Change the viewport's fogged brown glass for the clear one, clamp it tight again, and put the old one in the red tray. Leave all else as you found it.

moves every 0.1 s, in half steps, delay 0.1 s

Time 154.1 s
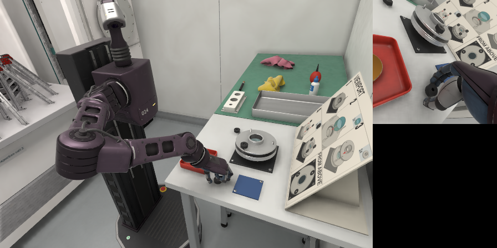C533 R511635375500600501599500512023t512521605i520557605m506557606r492534556l482533550e438565335

Rt501513496i499494498m499494497r500500497l500500498
Rt502519495i499491498m500490497
Ri499491498l501500498
Rt501516495r500500498l501500498
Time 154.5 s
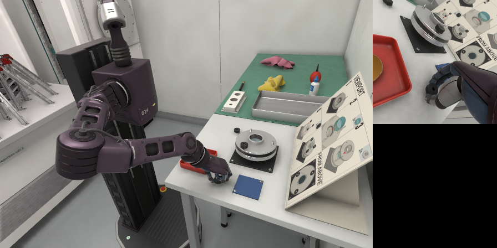C533 R511635375500600501599500512018t513525604i520556605m506556605r492534553l482533548e438565335

Rr500500498
Rm499492497r500500498l500500498
Rr500500498l500500498
hold
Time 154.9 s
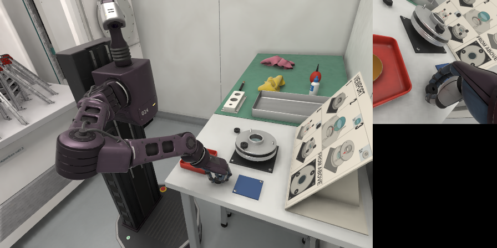C533 R511635375500600501599500512018t513525604i520556605m505556605r492534551l482533546e438565335

Rr500500498l500501498
hold
R499488503
R499470503r500501499l500501499
R499440503e488460503
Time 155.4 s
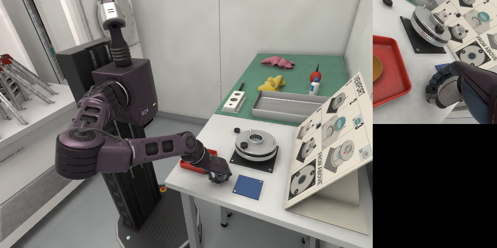C533 R511633375500600501599500512018t513525604i520556605m505556605r492534549l482534544e438563335

R501414502
R516400509
R539404522r499501499l500501500
R566426537498500501500
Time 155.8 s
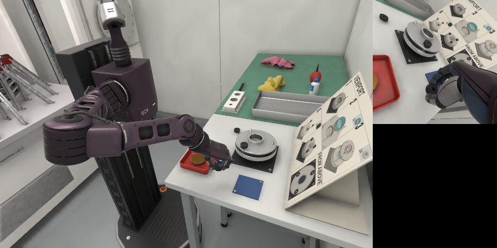C533 R515614377500600501599500512018t513525604i520556605m505556605r492535548l482535543e437553337

R590460547e590460540
R604486553
R608498552499500498500
R609500554
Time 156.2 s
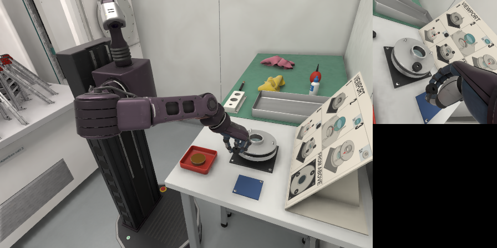C533 R532611385499600500599501512018t513525604i520556605m505556605r491535547l482535543e456548346

R608500555
R606500556
R604500553
R589508546
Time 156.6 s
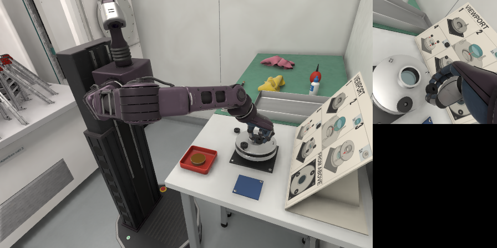C533 R552611395499600500599501512018t513525604i520556605m505556605r491535547l482535543e474550358

R562520531
R533524516
hold
hold
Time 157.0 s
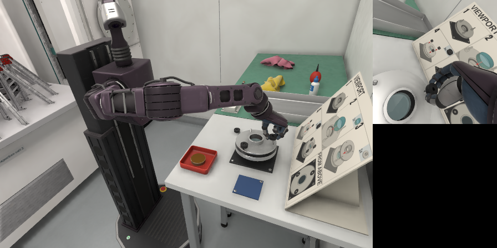C533 R561614399500600500599500512018t513525604i520556605m505556605r491535547l482535543e481554364

R500500500499500498500
hold
hold
R499502503
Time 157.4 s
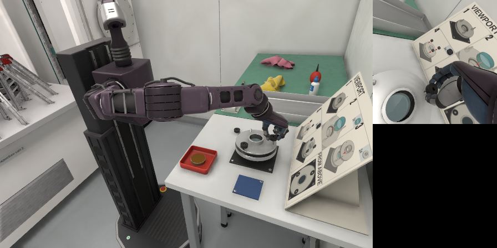C533 R561614399500600500599500512018t513525604i520556605m505556605r491535547l482535543e481554364

R499502503e502496503
R499504503e503496505
R499504503
R498506501
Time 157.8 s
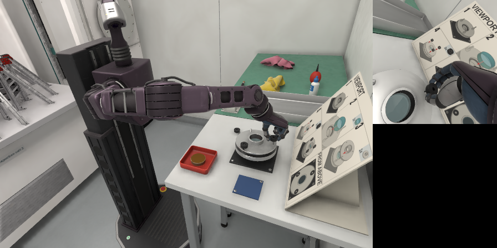C533 R561615399500600500599500512018t513525604i520556605m505556605r491535547l482535543e481554365

R498506501
R498508501
R499510503
R498508504
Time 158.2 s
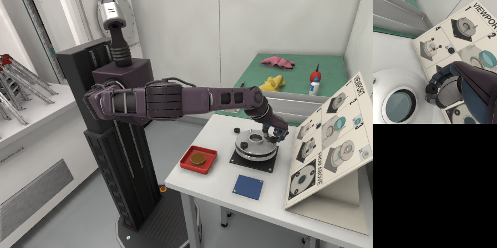C533 R561617399500600500599500512018t513525604i520556605m505556605r491535547l482535543e481555365

R498506504
hold
hold
R497502502500540500500t500517494i498490497m500491496r500501499e510502510
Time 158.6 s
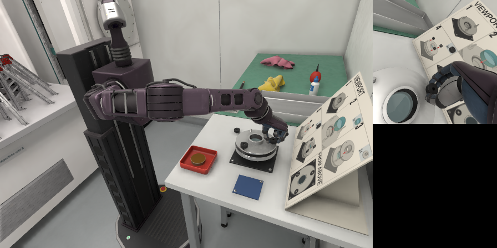C533 R561617399501600500599500512018t513525604i520556605m505556605r491535547l482535543e482555365

R498502501500580500500t500515495i499491498m500492497
R499500503500578500500t500506498i499496499m500496499
R498500501t501499500i500501500m500500501r500499500
Rt501497500i500503500m500503500
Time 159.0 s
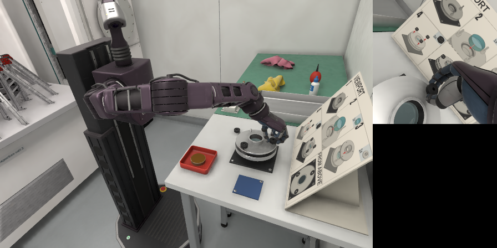C533 R562617399500600500596500472020t512524604i520556605m505557605r491536547l482535543e484554369

Rt501496500i500505500m500505500
Rt501496500i500504500
Rm500502500
Rt500497500i500501500r500500502l500500501
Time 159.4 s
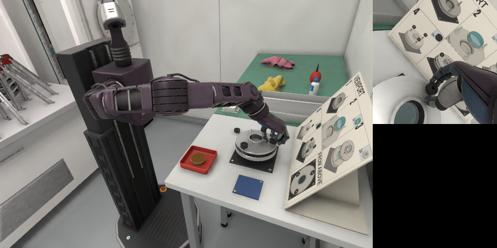C533 R561618399500600500596500472028t513520604i520561605m505561605r491535547l482535543e484554369

Rt500495500i500502500m500503500r500499503l500498504
R501498504501498504500t500492500i500506500m500506500r500501504l500499503
R502496506500492510500m500506500r500499505l501498504
R503494508502486518500t500495501l501499503
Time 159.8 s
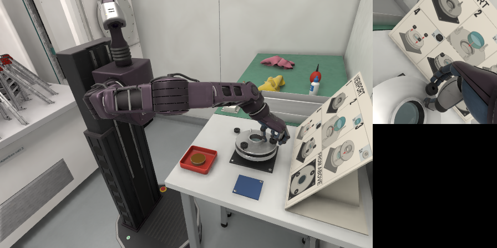C533 R562618399497600500596503474038t512516604i520566605m505566605r491535551l482534547e485554370

R503492508503482522500t500494501
R503492508506482523500r500500502
R504494509505482521500t501495500l500500501
R503494508502484518500t501498500l500500501
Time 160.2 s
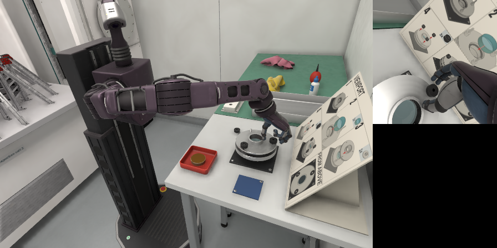C533 R562616400483599502597517485044t512510605i520567605m505568605r492534555l482533549e487556373

R502496506502488513500t500501500r500500501l500500501
R503496515501492509500
R501498526
R482498527
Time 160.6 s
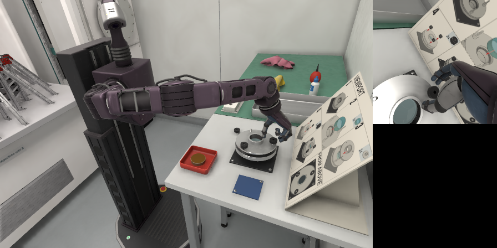C533 R562616403476597502597524492044t513511605i520567605m505568605r492534555l482533550e489558376

R459498518
R462498490
R485498464
R495502443
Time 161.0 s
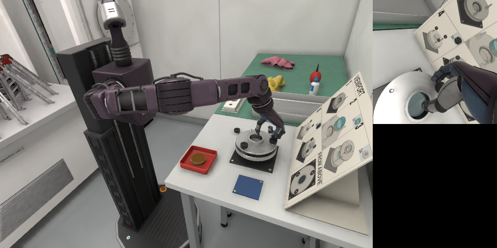C533 R558615402476597502597524493047t513511605i520567605m508575606r492534555l482533550e486556372

R487502434m497493499
R500502450m497490499
R529502478i497491500m499493499
R540500531i498490500m500499500
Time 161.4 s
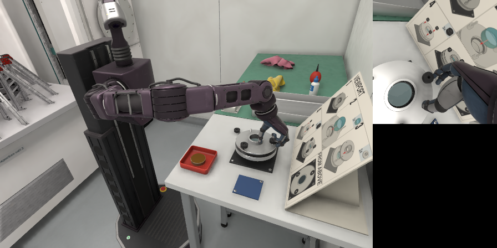C533 R558616393476597502597524492043t513511605i520569605m505566605r492534555l482533550e485558369

R529500575i499498500m500502501
R490500574
R458500541i500502500
R459498494
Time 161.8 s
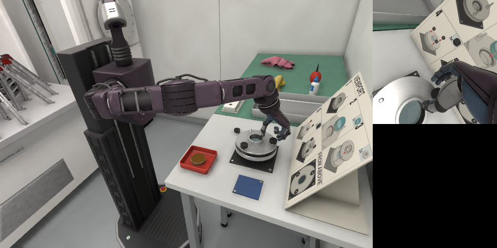C533 R559616405476597501597524492043t513511605i519567605m505568606r492534555l482533550e488557374

R486498461
R495500443m499496499
R487502434m497492499
R501500451m498490498
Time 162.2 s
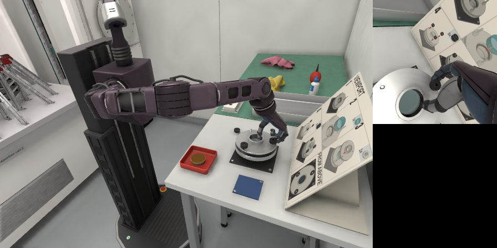C533 R557616398476597502597524492049t513511605i522576605m505571606r492534555l482533550e485557368

R529500478i498491501m499494499
R541500532i499491500m500499500
R528502573i500498500m500502501
R490500574e511482527
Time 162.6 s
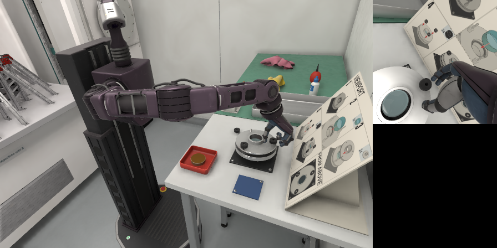C533 R562616400475597502597525492042t512511605i520566605m505566605r492534555l482533550e489559374

R458498541e486468490
R459498494i500501500e477478470
R484500462
R495500443
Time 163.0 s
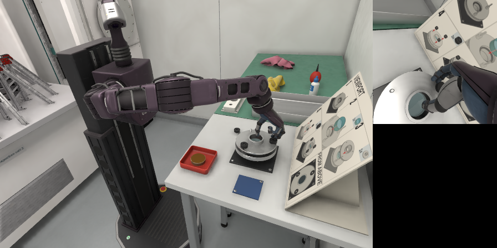C533 R557616403477597502597523492046t512511605i520567605m508574606r492534555l482533550e486555372

R487502434m497493499
R500502450m497490499
R528502476i497492500
R542500530i498491500m500499500
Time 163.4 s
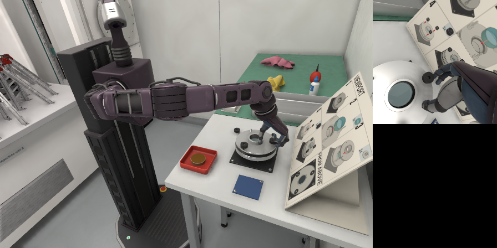C533 R558616394476597502597524492044t512511605i520569605m504566605r492534555l482533550e485557369

R529500575i500498500m501501500
R490500574m501502500
R456498542
R459498494i500501500
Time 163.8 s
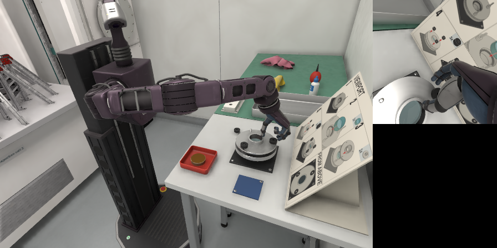C533 R559616405476597501597524492043t512511605i520567605m505567605r492534555l482533550e488556374

R486500461
R497502442m499497500
R488502433m497494500
R500502450m497490500
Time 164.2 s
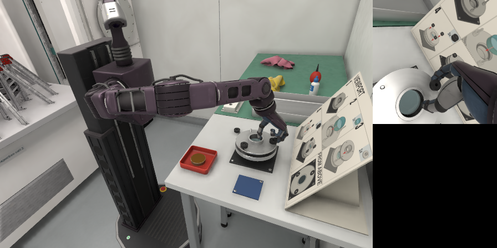C533 R557616398476597502597524492049t513511605i522575605m506571605r492534555l482533550e485556368

R529502478i498492501
R540500531i499491500m500499500
R529500575i500498500m500502500
R490500574
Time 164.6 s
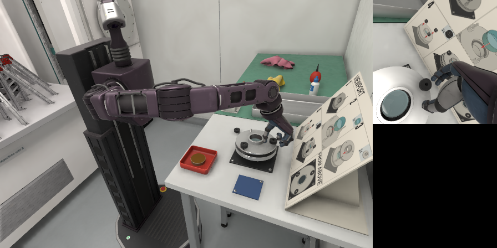C533 R562616399476597502597525492042t512511605i520566605m505566605r492534555l482533550e489559374

R456498542e489470491
R459498494i500501500
R483498461
R495500443
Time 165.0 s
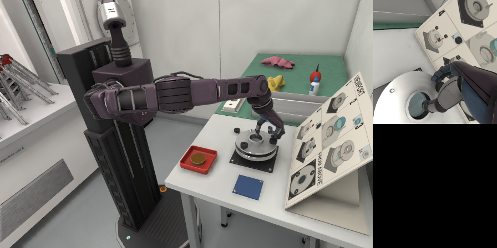C533 R557616403477597502597524492046t512511605i520567605m508573606r492534555l482533550e486555372

R488502433m497493500
R501502451m497490499
R528502476i497492500m499493499
R540500531i498491500m500499500
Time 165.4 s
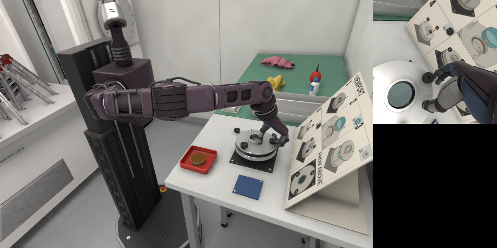C533 R559616394476597502597524492043t512511605i520569605m505566605r492534555l482533550e485557369

R528500573i500498500m500501500
R490500574m500502500
R458500541
R459498494i500501500
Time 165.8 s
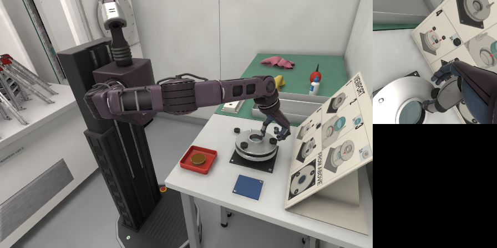C533 R559616405476597501597524492043t513511605i520567605m505567605r492534555l482533550e488556374

R484498462
R495500443
R487502434m497493500
R500502450m498490500
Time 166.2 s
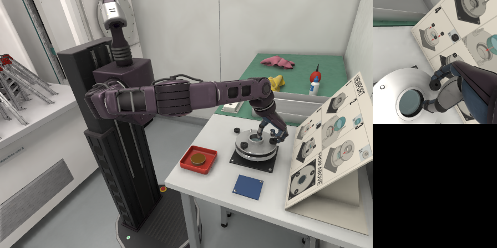C533 R557616398477597502597524492049t513511605i522575605m505571605r492534555l482533550e485556369

R528502474i497491500
R539500497i498491500m500499500
R526500506i500498500m500502500
hold
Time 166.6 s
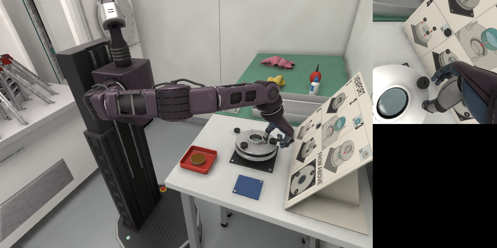C533 R562616394476597502597524492043t512511605i520566605m505567605r492534555l482533550e487559372

Ri501501500
Ri500501500
hold
R502500506
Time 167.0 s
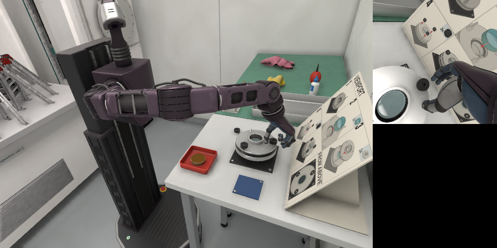C533 R562616394476597502597524492043t513511605i520567605m505568605r492534555l482533550e487559372

R502500535
R499500570
R481498571
R457498544e486468490
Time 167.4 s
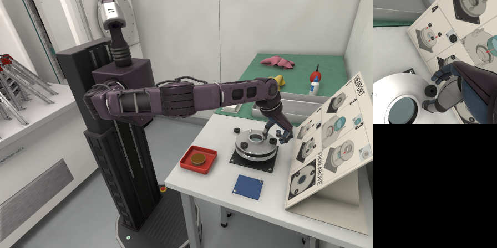C533 R562616403476597501597524492043t512511605i520567605m505568605r492534555l482533550e489558375

R461498495e477478470
R486498461e484498472
R495500443e485506471
R488502433m497493499
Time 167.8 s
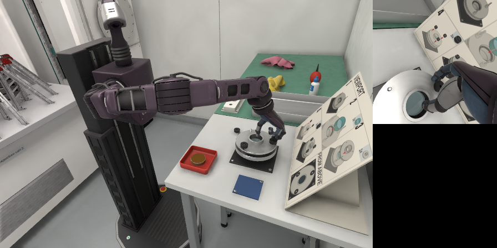C533 R558616401476597502597524492048t512511605i520569605m507575606r492534555l482533550e486555371

R501502451m497490499
R528502476i497491500m499493499
R540500531i498491500m500499500
R528502573i500498500m501502500
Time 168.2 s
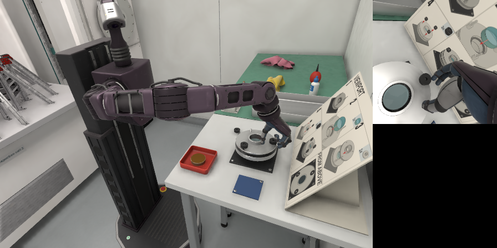C533 R561616395476597502597524492042t512511605i519567605m505565605r492534555l482533550e487558372

R490500574
R458500541i501501500
R459498494i500501500
R486498461
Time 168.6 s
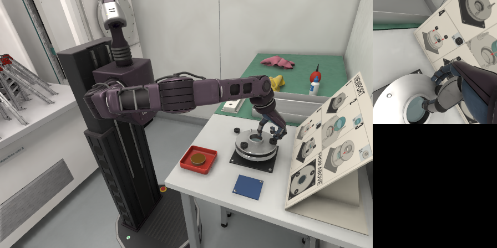C533 R557616404476597502597524492045t512511605i520567605m507571605r492534555l482533550e487555373

R495500443
R487502434m497493500
R501502451m497490500
R529502478i498491501m498493500
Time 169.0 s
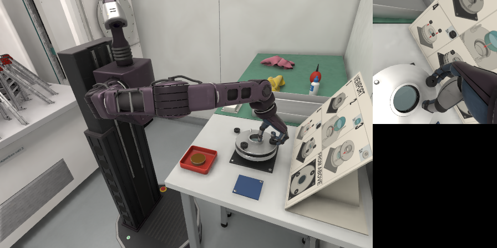C533 R557616394476597502597524492047t512511605i521574605m506567605r492534555l482533550e484556368

R540500531i499491500m499499500
R528500573i500498500m500502500
R490500574i500501500
R458498541
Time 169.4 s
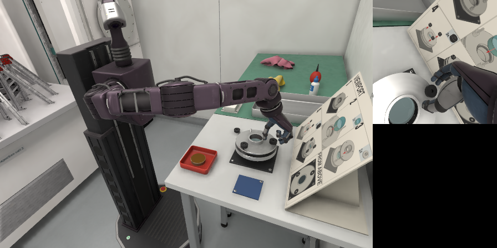C533 R562617404476597502597524492043t512511605i520566605m505567605r492534555l482533550e489558376

R459498494e477478470
R484498462e482492474
R495500443e484500472
R488502433m497493500
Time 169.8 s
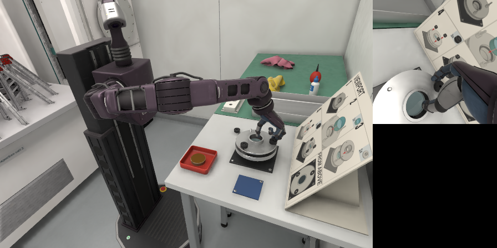C533 R558616401476597502597524492048t512511605i520569606m508575606r492534555l482533550e486555371

R500502450m497490500
R529502478i497491500m499493499
R542500530i498490500m500499500
R529500575i500497500m500502500
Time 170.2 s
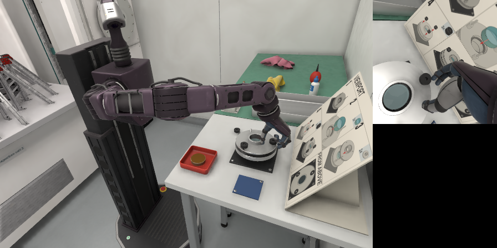C533 R561617395476597502597524492042t512511605i519567605m505565605r492534555l482533550e487558372

R490500574i500501500
R457498539
R458498492
R486498461
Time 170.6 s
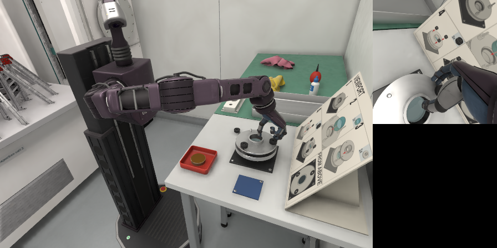C533 R557616405477597502597524492045t512511605i520568605m506571606r492534555l482533550e487555373

R495502443
R487502434m497492499
R501502451i500498500m497490499
R529502478i498491500
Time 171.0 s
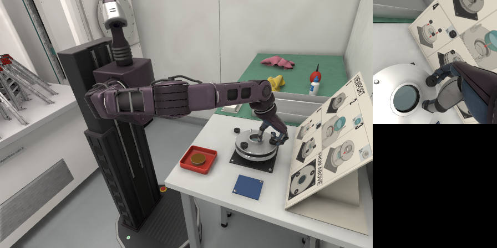C533 R557616394476597502597524492047t512511605i521574605m505567605r492534555l482533550e484556368

R540500531i499491500m500499500
R528500573i500498500m501502501
R490500574m501502500
R458500541i500501500e486470490
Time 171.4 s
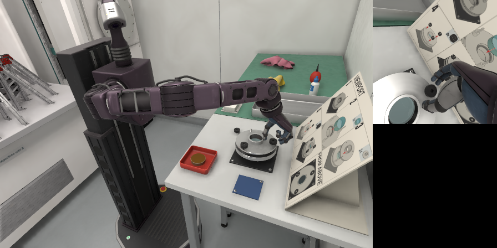C533 R562617404476597501597524492043t512511605i520566605m505567605r492534555l482533550e489557376

R459498494i500501500
R484498462
R496500445
R488502433m497493500
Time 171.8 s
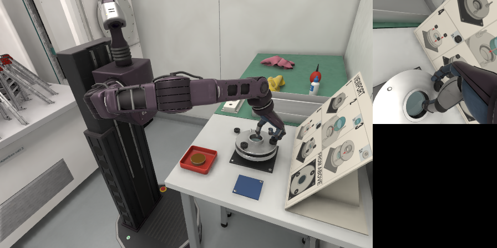C533 R558616401476597502597524492048t512511605i520568605m508575605r492534555l482533550e486555371

R500502450m497490500
R528500476i497492500m498493500
R540498531i498491500m499499500
R529500575i500498500m500501500
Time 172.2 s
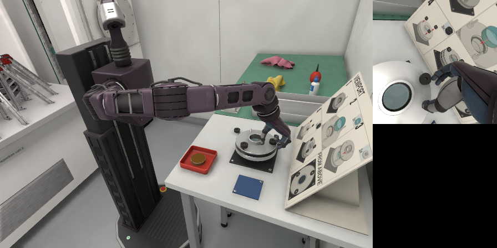C533 R561617395476597502597524492042t512511605i520567605m505565605r492534555l482533550e487558372

R490500574m501502500
R458500541
R459498494i500501500
R486500461
